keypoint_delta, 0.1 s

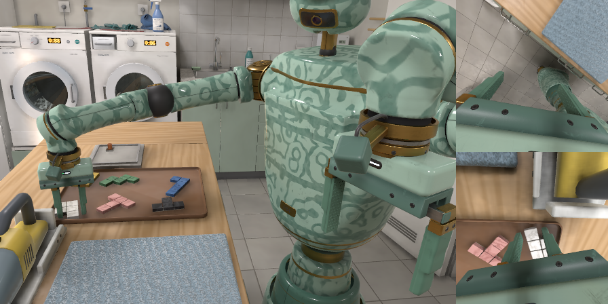R -354 445 741, 0 100 0, -92 0 -39, 40. L 167 236 333, 0 100 0, -51 0 86, 110. Base. Camera 469, 1 36 93, 100 -3 0

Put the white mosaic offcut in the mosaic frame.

R501501501463499484536499515 L500500500 B500500500
